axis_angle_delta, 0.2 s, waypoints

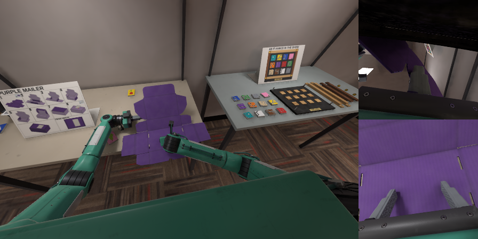R 534 -20 798, 64 3 -77, 5 -100 0, 89. L 695 141 844, 12 -99 -11, 99 12 5, 0. Base. Camera 127 -13 1449, 64 -11 -76, -17 -99 0

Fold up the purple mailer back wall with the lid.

right position: 0.0 0.0 -1.9; rotation: -0.40 0.91 0.00 1.9; gripper: 9.0
left position: -1.0 -0.4 1.5; rotation: -0.60 -0.47 -0.64 7.8
base: 0.0 0.0 0.0
